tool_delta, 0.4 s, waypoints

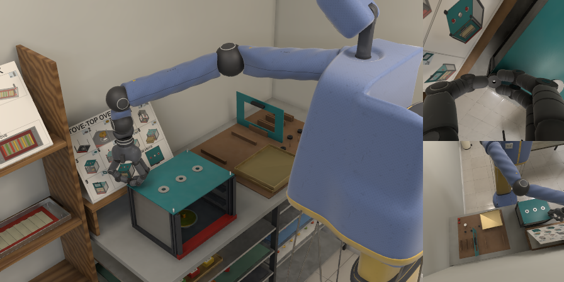R -335 1218 1630, 1 100 -1, 98 -1 -18, 13, tips 0 -21 157, 15 15 159, -15 14 159. Base. Camera 1440, -1 54 84, 100 2 0

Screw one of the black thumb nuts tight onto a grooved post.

R502500500500500592487t500513494i500487492m500489494 B500500500
